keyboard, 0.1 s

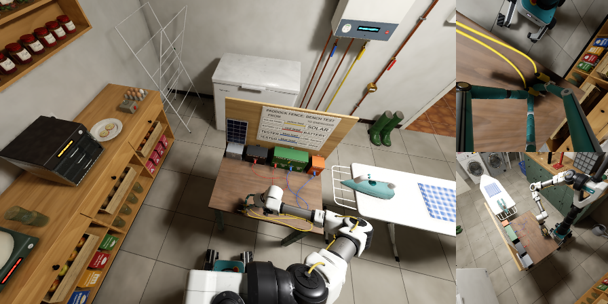R 113 1189 384, -43 90 9, -88 -44 19, 11, tips 0 -13 167, 11 3 201, -11 2 200. Base. Camera 2001, 0 83 56, 100 0 0

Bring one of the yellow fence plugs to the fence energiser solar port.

> r3 z2
